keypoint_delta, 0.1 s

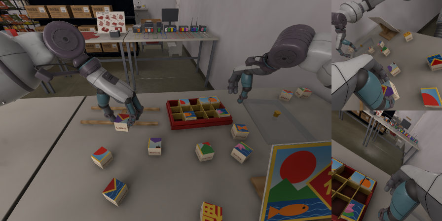R 309 327 512, -1 100 -1, -6 1 100, 52, tips 22 22 154, 30 94 155, 6 94 155. L -148 318 345, -5 100 2, -99 -5 10, 40, tips 22 -27 153, 30 -87 155, 6 -87 154. Base. Camera 431, 0 63 77, 100 0 0

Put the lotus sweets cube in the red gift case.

R565500520498501498502499507t500500500i500500500m500500500 L557501525515501488485499517t501491498i500507499m500504499 B500500500
